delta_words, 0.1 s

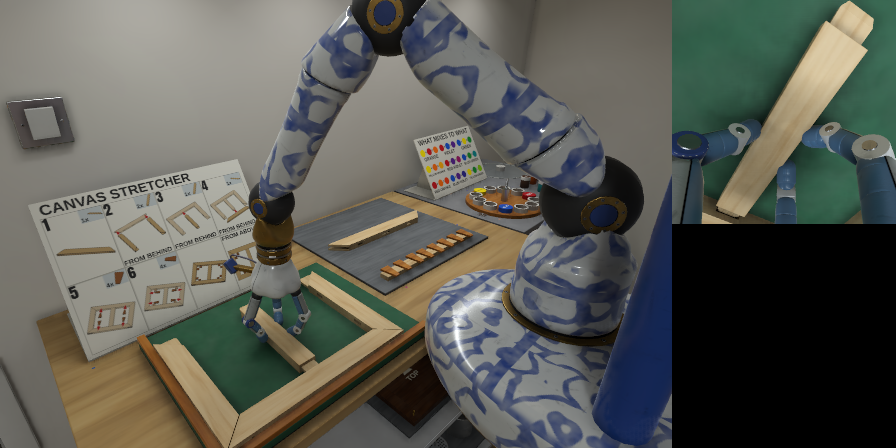R -119 489 605, -4 100 -2, 76 4 65, 37, tips 0 -31 146, 20 14 144, -20 14 144. Base. Camera 1325, -1 42 91, 100 2 0

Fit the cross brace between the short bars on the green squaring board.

R right 0 close 18t500513496i493492497m507493497 B500500500
